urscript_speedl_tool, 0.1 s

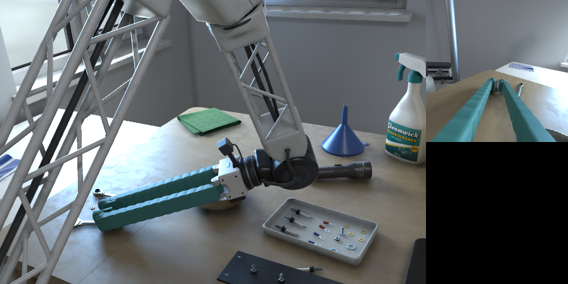R -258 542 808, -95 29 5, 6 0 100, 16. Camera 569, -2 43 90, 100 6 0

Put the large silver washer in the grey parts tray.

speedl(in_tool([0.000, 0.000, 0.000, 0.00, 0.00, 0.00]), a=5)
rq_move(235)
